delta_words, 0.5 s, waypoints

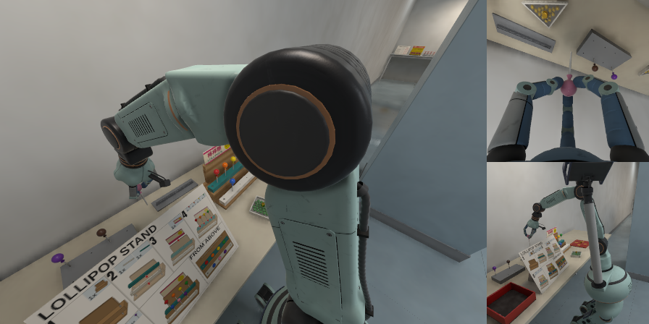R -336 392 354, -40 90 19, -70 -17 -70, 20, tips 0 -17 146, 16 9 146, -17 10 146. Base. Camera 670, 0 63 77, 100 0 0

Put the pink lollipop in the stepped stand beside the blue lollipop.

R right 156 up 13 away 120 cw 9 tipleft 1 close 15t500508496i487493494m512494494
